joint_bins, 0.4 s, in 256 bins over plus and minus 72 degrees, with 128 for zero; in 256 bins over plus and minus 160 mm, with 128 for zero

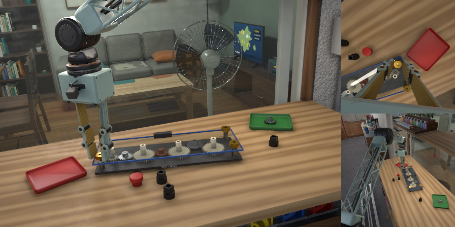R joints -53 57 61 0 62 -88, 633 806 72, 0 0 -100, 63 78 0, 37. Torso joints 125. Base. Camera -227 786 495, 91 -22 -36, -26 -96 -7

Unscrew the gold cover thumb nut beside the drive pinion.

128 128 128 128 128 192 53 128 128 128 128
